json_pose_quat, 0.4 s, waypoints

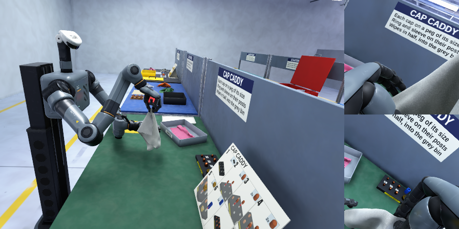R 557 -215 328, 0 1 -100, 100 -3 0, 0, tips 16 35 122, 24 48 124, 6 54 121, -14 43 57. L 570 -140 166, 68 -67 -30, -73 -64 -22, 54, tips 17 -11 123, 27 -82 125, 6 -82 125, -13 -40 67. Base. Camera 576 -1238 665, 8 94 -33, 100 -6 6
{"right": {"position": [0.557, -0.215, 0.328], "rotation": [0.003, -0.718, -0.696, -0.001], "gripper": 0.000, "thumb": [0.016, 0.035, 0.122], "index": [0.024, 0.048, 0.124], "middle": [0.006, 0.054, 0.121], "ring": [-0.014, 0.043, 0.057]}, "left": {"position": [0.570, -0.140, 0.166], "rotation": [0.160, 0.707, -0.390, 0.568], "gripper": 0.054, "thumb": [0.017, -0.011, 0.123], "index": [0.027, -0.082, 0.125], "middle": [0.006, -0.082, 0.125], "ring": [-0.013, -0.040, 0.067]}, "base": [0.000, 0.000, 0.000]}

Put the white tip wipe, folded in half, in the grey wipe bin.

{"right": {"position": [0.557, -0.216, 0.328], "rotation": [-0.002, -0.721, -0.693, -0.003], "thumb": [0.019, 0.048, 0.117], "index": [0.022, 0.038, 0.120], "ring": [-0.013, 0.042, 0.056]}, "left": {"position": [0.569, -0.140, 0.166], "rotation": [0.161, 0.708, -0.391, 0.566], "gripper": 0.041, "thumb": [0.017, -0.017, 0.123], "index": [0.027, -0.074, 0.125], "middle": [0.006, -0.074, 0.125], "ring": [-0.013, -0.041, 0.067]}, "base": [0.000, 0.000, 0.001]}
